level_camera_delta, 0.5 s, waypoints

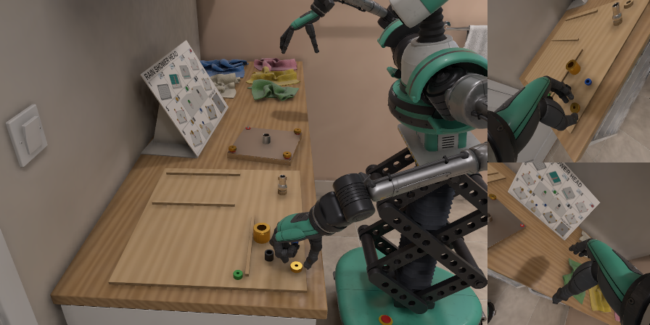R 191 386 1501, 0 100 0, -100 0 10, 96, tips 15 -12 123, 21 106 124, 4 106 125, -13 107 122, -28 104 102. L 92 585 641, 0 100 0, 83 0 -56, 30, tips 15 -24 124, 24 -69 126, 6 -69 125, -10 -40 65, -22 -40 59. Base. Camera 625, -1 49 87, 100 3 0

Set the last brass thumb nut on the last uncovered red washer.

R500500500 L500518499t500500500i500500499m500500500r500500500l500500500 B500500500
